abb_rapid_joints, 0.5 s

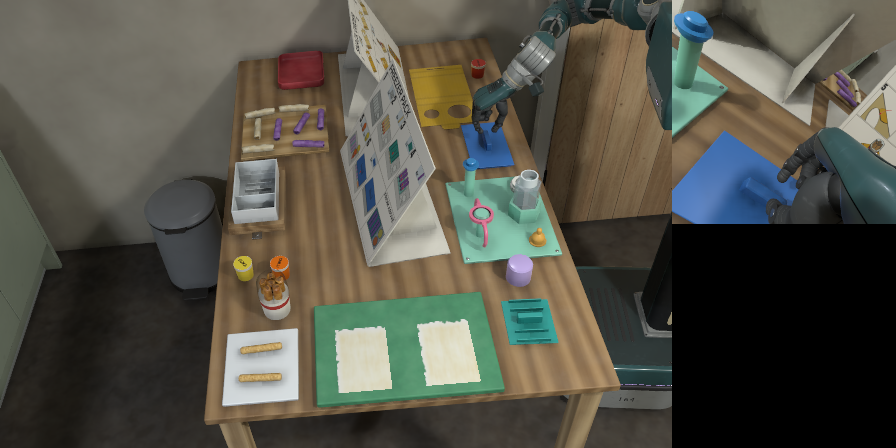R joints 48 56 -65 133 33 -79 64, 446 -116 858, 0 1 -100, 99 13 0, 10, tips 16 29 124, 16 64 125, 6 44 73, -10 40 65, -21 39 59. Torso joints 653. Base. Camera 610 1358 1995, 12 -70 -71, -99 -9 -8
MoveAbsJ [48.3,56.2,-65.1,133.0,33.3,-79.3,64.0], vmax, fine, tool0;
g_MoveTo 10.0;
Set_thumb [15.5,28.8,123.5];
Set_index [16.1,63.7,124.5];
Set_middle [6.0,43.8,73.3];
Set_ring [-9.9,40.4,65.4];
Set_little [-21.0,39.1,59.0];
Set_torso [653.5];
Set_base [0.0,0.0,0.0];

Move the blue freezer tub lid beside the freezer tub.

MoveAbsJ [48.4,56.0,-65.1,133.1,33.3,-79.5,64.1], vmax, fine, tool0;
g_MoveTo 15.2;
Set_thumb [14.7,25.3,124.0];
Set_index [14.5,68.0,124.9];
Set_middle [6.0,43.8,73.6];
Set_ring [-9.9,40.3,66.0];
Set_little [-21.0,39.1,59.6];
Set_base [0.1,0.1,0.0];
